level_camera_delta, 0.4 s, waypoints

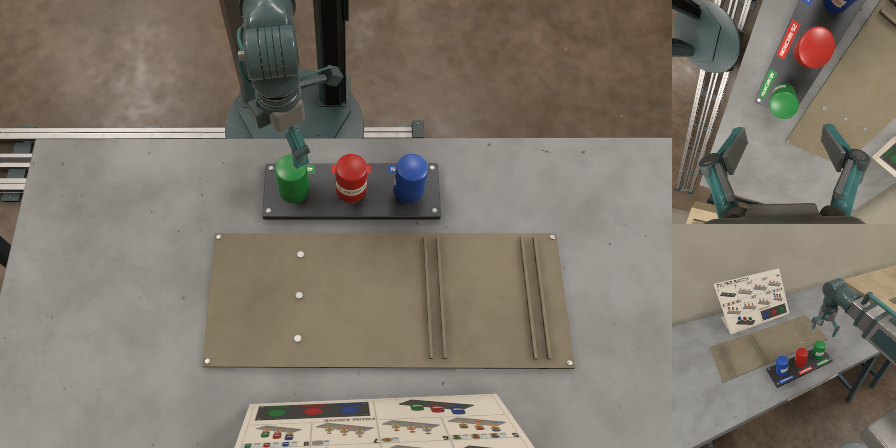R -102 975 607, 0 100 0, 50 -1 -87, 90. Base. Camera 1167, -2 91 42, 100 2 0

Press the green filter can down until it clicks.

R500489500500500500505
